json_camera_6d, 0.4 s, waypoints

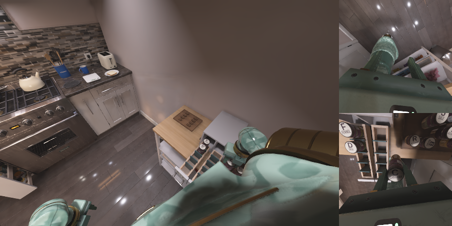R 300 244 555, 1 72 69, 89 31 -33, 40. L -336 444 465, 0 70 71, 6 -71 70, 71. Base. Head -31 45. Camera 1660, 0 -71 -70
{"right": {"position": [0.300, 0.244, 0.555], "rotation": [0.458, -0.620, 0.637, 0.889, 0.314, -0.334], "gripper": 0.040}, "left": {"position": [-0.336, 0.444, 0.465], "rotation": [-0.998, -0.040, 0.043, 0.059, -0.708, 0.704], "gripper": 0.071}, "base": [0.000, 0.000, 0.000], "head": [-0.549, 0.782]}

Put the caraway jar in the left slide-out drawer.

{"right": {"position": [0.172, 0.191, 0.646], "rotation": [0.492, -0.610, 0.621, 0.871, 0.339, -0.357], "gripper": 0.030}, "left": {"position": [-0.336, 0.444, 0.465], "rotation": [-0.998, -0.040, 0.043, 0.059, -0.708, 0.704], "gripper": 0.071}, "base": [0.000, 0.000, 0.000], "head": [-0.546, 0.781]}
